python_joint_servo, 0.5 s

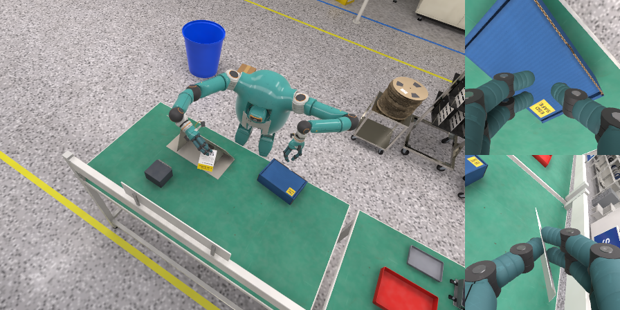R joints 106 52 -57 44 135 -72 -11, 683 -112 385, 27 86 -43, 76 9 64, 0, tips 0 -5 144, 12 6 146, -12 11 146. L joints 99 94 -64 128 101 -88 -2, 401 290 201, 19 1 -98, -49 87 -8, 16, tips 0 17 146, 12 -16 146, -12 -16 147. Torso joints 455. Base. Camera 1417 180 1464, -57 -13 -81, -36 93 10
right.servo_j([1.856, 0.904, -0.989, 0.772, 2.359, -1.260, -0.190])
right.gripper.move(0.000)
right.move_thumb(0.000, -0.005, 0.144)
right.move_index(0.012, 0.006, 0.146)
right.move_middle(-0.012, 0.011, 0.146)
left.servo_j([1.729, 1.647, -1.124, 2.225, 1.767, -1.529, -0.043])
left.gripper.move(0.016)
left.move_thumb(0.000, 0.017, 0.146)
left.move_index(0.012, -0.016, 0.146)
left.move_middle(-0.012, -0.016, 0.147)
torso.move(0.455)
base.move(0.000, 0.000, 0.000)

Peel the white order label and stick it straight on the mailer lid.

right.servo_j([1.854, 0.905, -0.987, 0.766, 2.361, -1.262, -0.195])
right.move_thumb(0.000, 0.001, 0.142)
right.move_index(0.012, -0.001, 0.142)
right.move_middle(-0.012, 0.007, 0.145)
left.servo_j([1.733, 1.638, -1.124, 2.223, 1.766, -1.535, -0.036])
left.move_index(0.012, -0.016, 0.147)
base.move(-0.039, 0.054, 0.171)
